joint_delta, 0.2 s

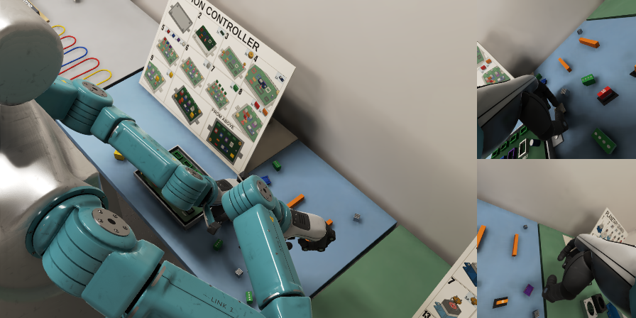R joints 47 59 -64 129 23 -98 98, 421 -301 925, 2 -2 -100, 80 -60 3, 22, tips 16 21 106, 17 73 107, 6 43 75. L joints 49 -4 -88 80 5 -86 90, 418 -92 806, 3 1 -100, -100 -5 -3, 5, tips 18 -31 107, 19 -57 108, 6 -44 74. Torso joints 350. Base. Camera -57 -648 1917, 42 47 -78, 76 -65 1

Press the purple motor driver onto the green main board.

R485496491487481516506500t500500500i499500500m500500500 L503502503509502493497495t501494497i501507496m500500498 B500500500
